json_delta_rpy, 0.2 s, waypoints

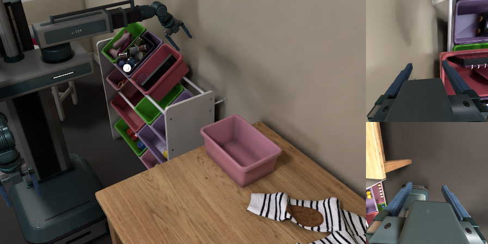R 690 -169 922, 0 0 -100, 0 -100 0, 80. L 96 804 958, 6 53 -85, 1 -85 -53, 80. Camera 1693 -161 1854, -69 41 -60, 53 85 -3

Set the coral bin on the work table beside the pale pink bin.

{"right": {"position": {"x": 0.2, "y": -0.3, "z": -0.4}}, "left": {"position": {"x": -63.7, "y": -6.3, "z": -19.1}, "rotation": {"roll": -10.5, "pitch": 3.4, "yaw": 0.5}}}
